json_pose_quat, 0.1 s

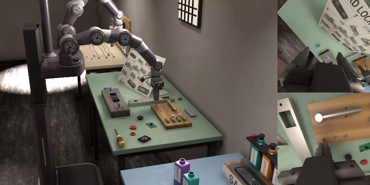R 582 -187 79, 1 -1 -100, 1 -100 1, 7. L 433 289 314, -1 -1 -100, 73 -68 0, 94. Base. Camera -20 -2121 938, 23 90 -38, 97 -24 0
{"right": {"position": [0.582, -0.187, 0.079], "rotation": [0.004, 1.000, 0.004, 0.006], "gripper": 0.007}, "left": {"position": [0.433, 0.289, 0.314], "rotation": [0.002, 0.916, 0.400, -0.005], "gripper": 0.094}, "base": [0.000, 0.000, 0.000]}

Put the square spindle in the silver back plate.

{"right": {"position": [0.582, -0.188, 0.084], "gripper": 0.000}}
